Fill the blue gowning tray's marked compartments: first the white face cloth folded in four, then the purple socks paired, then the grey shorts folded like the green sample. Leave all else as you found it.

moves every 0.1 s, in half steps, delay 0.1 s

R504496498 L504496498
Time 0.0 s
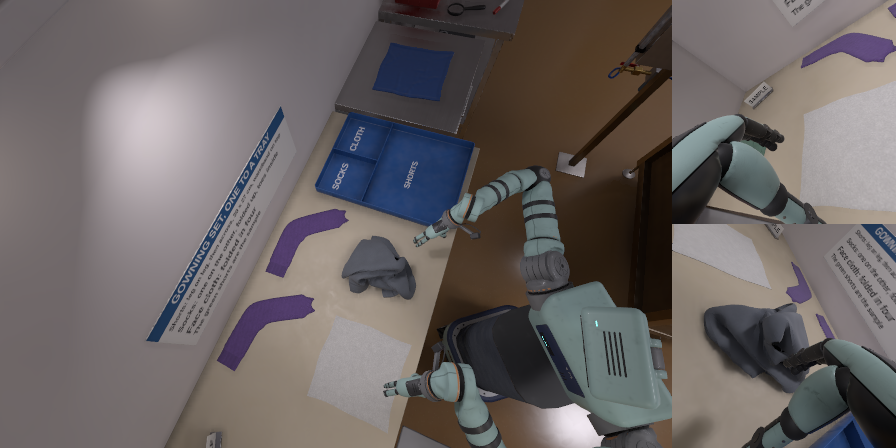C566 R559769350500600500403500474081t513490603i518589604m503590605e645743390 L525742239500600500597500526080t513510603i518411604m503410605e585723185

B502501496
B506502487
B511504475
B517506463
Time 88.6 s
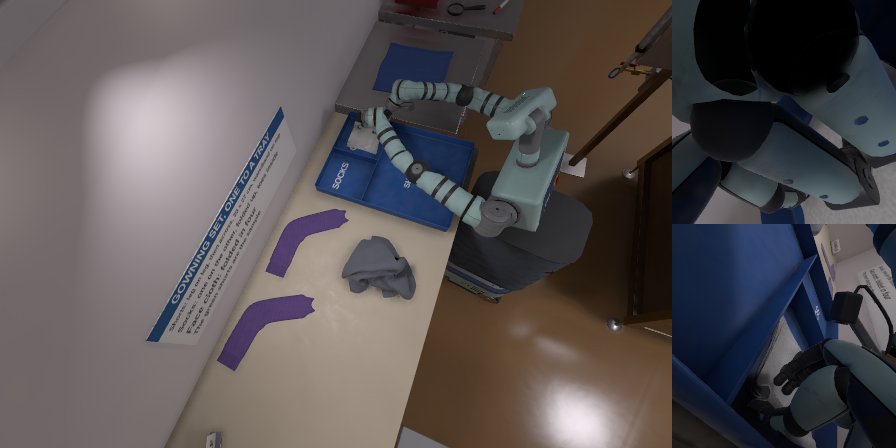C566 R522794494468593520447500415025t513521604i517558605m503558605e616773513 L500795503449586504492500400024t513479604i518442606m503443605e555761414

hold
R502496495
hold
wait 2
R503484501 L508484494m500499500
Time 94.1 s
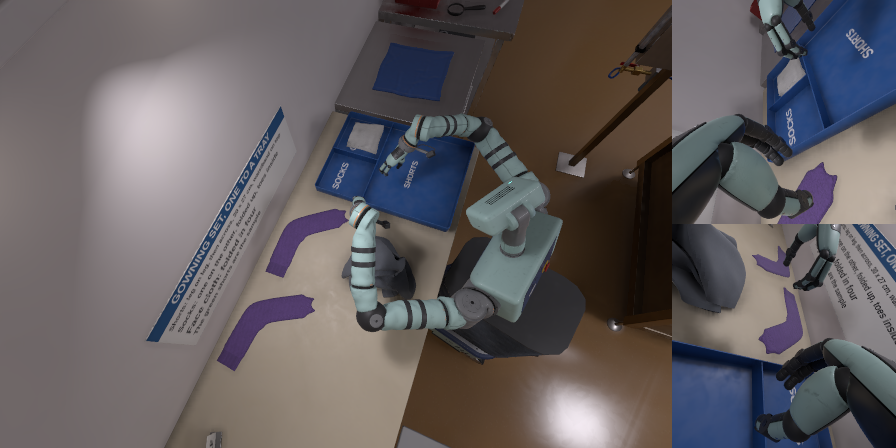C566 R528758410496600508411500454039t512514604i518565605m503565606e609748439 L494753366483599500504500400039t512486604i518435605m503435605e502742275

B489549492
B490544493
B491537494
B493530496
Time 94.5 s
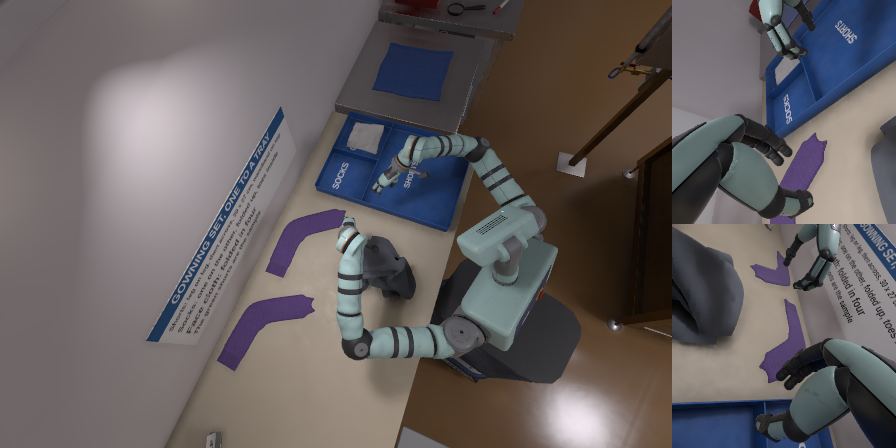C566 R521758393497600508410500456039t512514604i518565605m503565606e604748421 L486753349483599500502500400039t512486604i518435605m503435605e493742259

B495522497
B497514498
B498506499
hold
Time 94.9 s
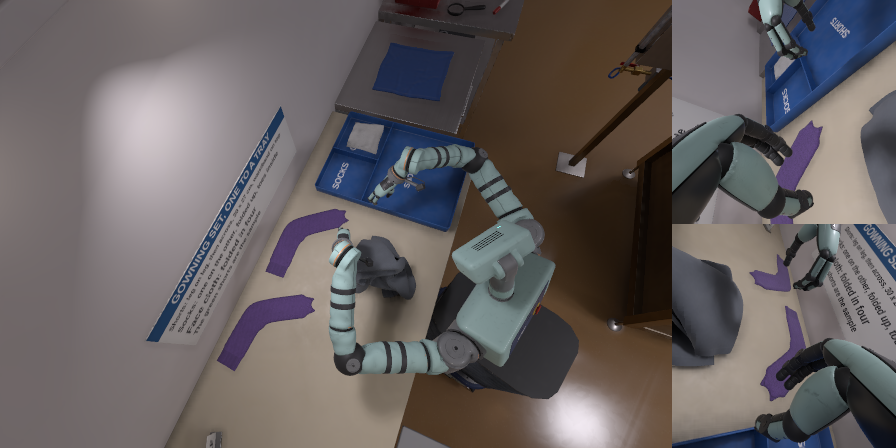C566 R518758386497600508410500457039t512514604i518565605m503565606e602748415 L483753342483599500501501400039t512486604i518435605m503435605e489742254

hold
hold
hold
hold
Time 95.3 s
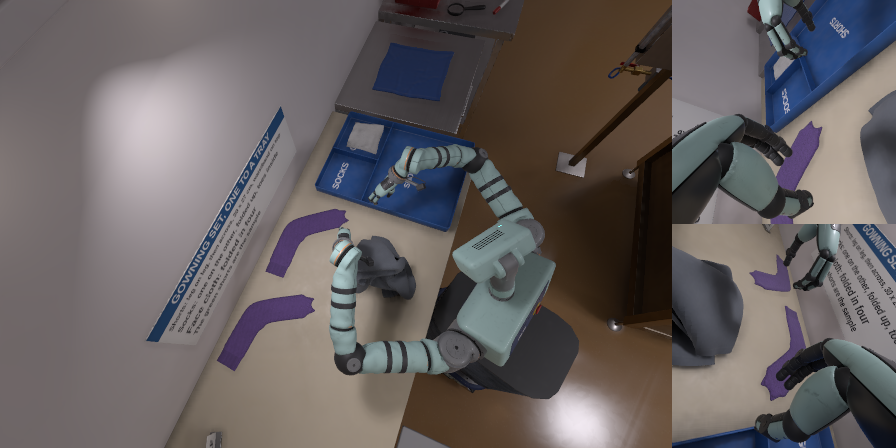C566 R519758387497600508410500457039t512514604i518565605m503565606e602748415 L484753343483599500501500400039t512486604i518435605m503435605e489742254

hold
hold
L491496491500494500500t500501500i500499500m500499500
L477498480501488497500t500502500i500498500m500498500
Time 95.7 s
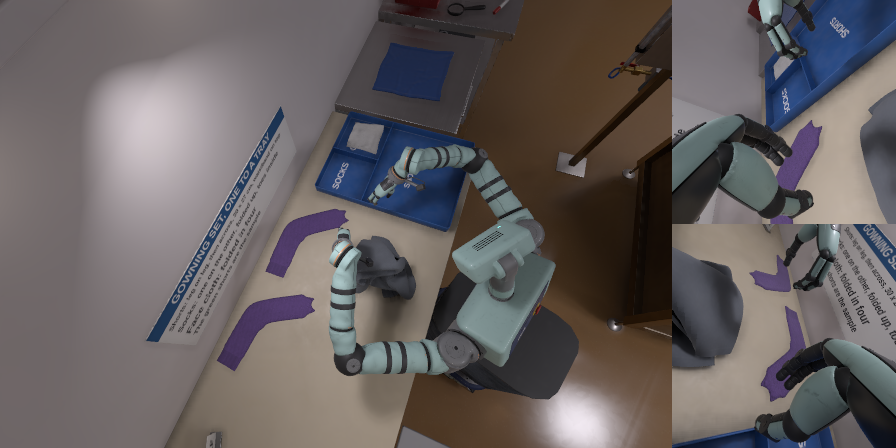C566 R519758386497600508410500457039t512514604i518565605m503565606e602747415 L483753343483599500502500400039t512486604i518435605m503434605e490742253

L464498471503482496500
L455498466503478496500t500503500i500498500m500498500
L449500463501474497500
L445502460501472497500t500502500i500498500m500498500
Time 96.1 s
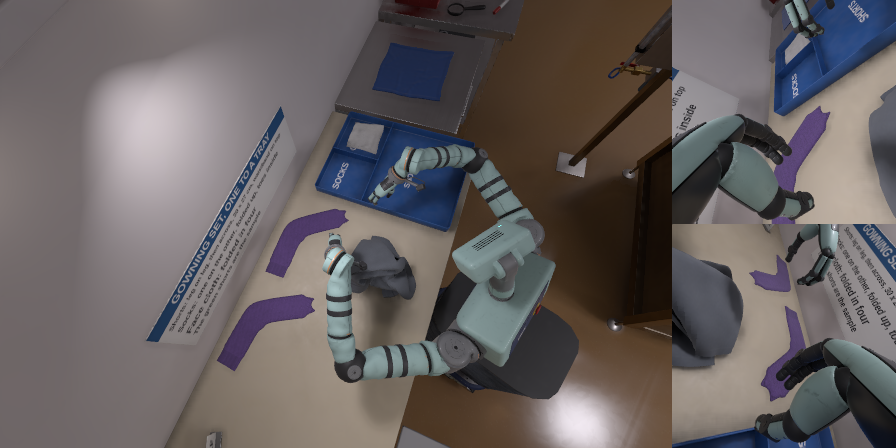C566 R519758386497600508410500457039t512514604i518565605m503565606e602748415 L474753336486599499517502401044t512489604i518433605m503432605e490742247

L444502458503470496500
L445504460503470496500t501502500i500498500m500498500
L446504462503470496500i500498500
L449506463503470496500t500502500i500498500m500498500
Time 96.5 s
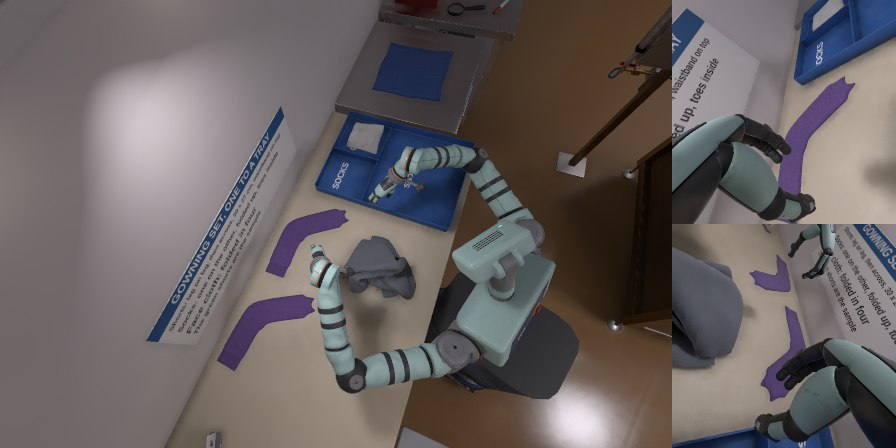C566 R519758386497600508410500457039t512514604i518565605m503565606e602748415 L461755327490599498539502408047t513491604i518431605m503430605e491743241

L449508463503470496500t500502500i500498500
L449508465503472496500t500502500i500498500m500498500
L452508465501472497500t500502500m500498500
L453510467501470497500t500502500i500498500m500498500
